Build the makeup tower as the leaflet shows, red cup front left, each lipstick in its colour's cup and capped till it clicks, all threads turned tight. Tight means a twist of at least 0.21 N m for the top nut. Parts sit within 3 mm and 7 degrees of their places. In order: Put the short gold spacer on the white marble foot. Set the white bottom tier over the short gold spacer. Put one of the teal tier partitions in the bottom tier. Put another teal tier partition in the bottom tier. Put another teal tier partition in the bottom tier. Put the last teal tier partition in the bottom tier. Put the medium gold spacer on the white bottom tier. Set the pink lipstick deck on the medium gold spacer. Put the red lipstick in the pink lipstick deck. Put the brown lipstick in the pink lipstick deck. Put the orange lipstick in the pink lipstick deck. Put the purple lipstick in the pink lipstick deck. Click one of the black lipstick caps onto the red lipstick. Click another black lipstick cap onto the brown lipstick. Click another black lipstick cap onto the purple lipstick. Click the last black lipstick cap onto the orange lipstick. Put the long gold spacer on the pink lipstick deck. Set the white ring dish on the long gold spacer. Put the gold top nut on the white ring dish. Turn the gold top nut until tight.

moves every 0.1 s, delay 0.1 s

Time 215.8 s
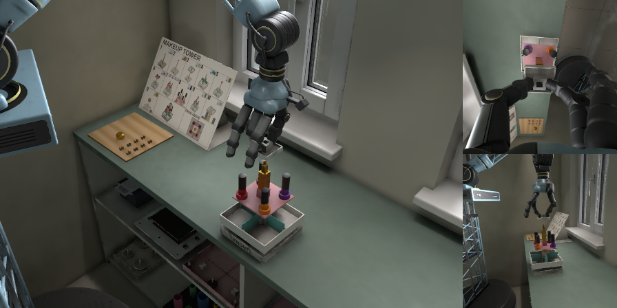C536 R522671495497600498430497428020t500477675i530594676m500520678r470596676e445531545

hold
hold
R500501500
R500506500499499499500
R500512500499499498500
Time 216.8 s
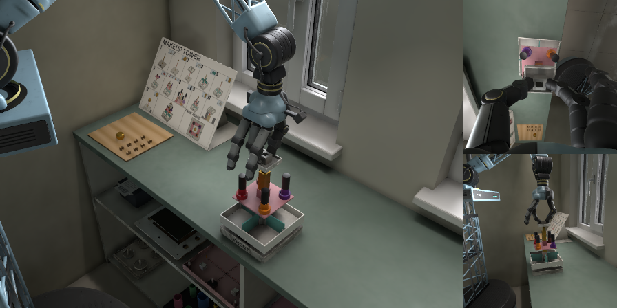C536 R522679495499600497431497428020t500477675i530594676m500520678r470595677e448536546

R500513500
R500513499
R500512500e505509501
R500508500e503506502
Re501502501
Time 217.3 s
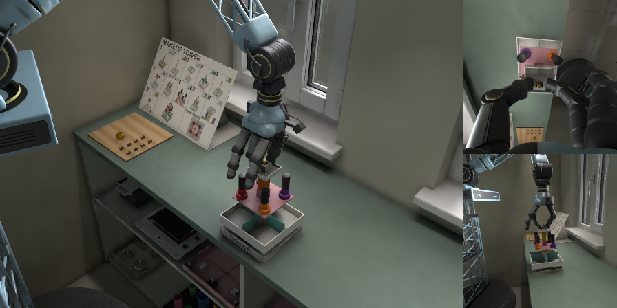C536 R522686495499600497431497428020t500477675i530594676m500520678r470595677e451540546

hold
hold
R500499500t500512496m500482494
Rt500505499m500492498
Rt500499500m500500501
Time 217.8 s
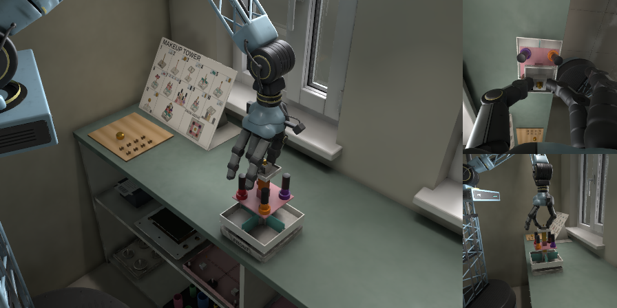C536 R522686495499600497431497428020t500477675i530594676m500521678r470595677e452540546

R500500500m500500499
Rm500500499
R500501500t500499500m500501499
Rt500498500m500502500
Rt500493500i500507497m500507500r500507497
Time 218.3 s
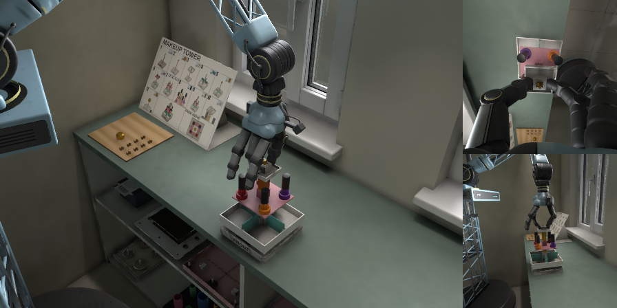C536 R522686495499600497431497428024t500475676i530594676m500523678r470595677e452540546

Rt500491500i500516491m500507500r500517491
Rt500490500i500517491r500517490
Rt500490501i500516490r500514491
Rt500490501i500514490r500510492
Rt500490502i500513490m500503501r500511491
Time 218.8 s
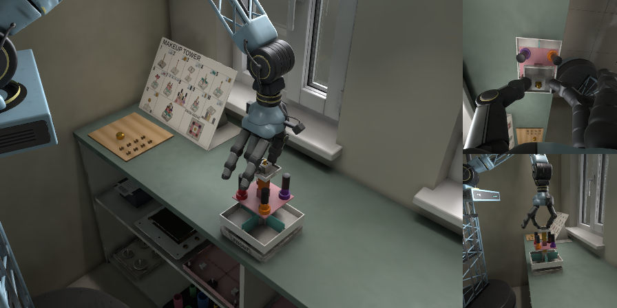C536 R522686494499600497431497428033t500471674i530613666m500528678r470613666e452540546

Rt500489502m500503501r500510492
hold
Rt500498501i500502498m500499500
R499495500t500507499i500499501m500491498r500499501
R499484501t500509498i500493506m500490497r500496504
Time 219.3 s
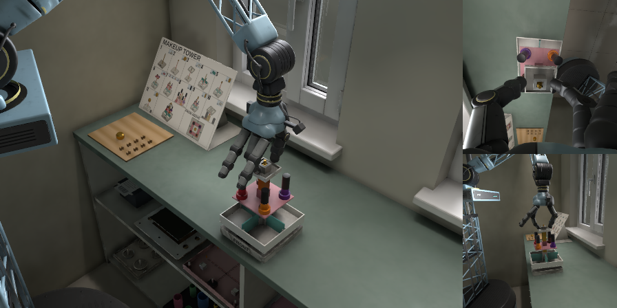C536 R522686495499600497431497428045t500462676i530624658m500530678r470625657e452540546

R490481509t500503500i500501499m500503500r500500499
R474489524
R461501537m500509502r500503497e467487521
R455509543500499500500e465491524
R454514543500496500500e466493523
